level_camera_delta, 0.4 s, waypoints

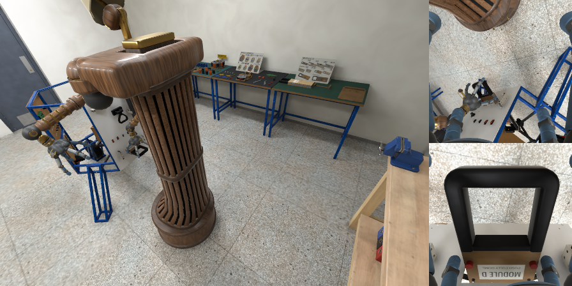R -894 1193 1497, -1 100 1, -96 -1 -29, 195, tips 0 -119 173, 119 0 173, 0 119 174, -119 0 174. L -978 774 910, 37 91 19, -23 29 -93, 195, tips 0 110 179, 110 0 179, 0 -110 179, -110 0 179. Base. Camera 1759, -4 61 79, 100 7 0

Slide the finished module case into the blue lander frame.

R640500425499500499500i501500500m500500500r500500500 L501500500500500500500 B500500500
